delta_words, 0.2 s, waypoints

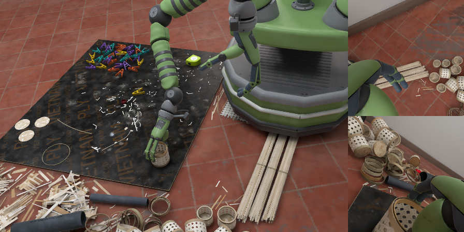R -173 1042 869, -16 96 -23, -53 -28 -80, 86, tips 15 -10 146, 23 91 144, 6 91 144. L 75 536 690, -58 81 7, -79 -58 20, 112, tips 15 22 143, 23 -105 144, 6 -105 144. Camera 1101, -7 69 72, 99 11 0

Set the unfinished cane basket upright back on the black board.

R down 4 close 15t500516503i499484499m500492499 Lt500500500i500500500m500500500
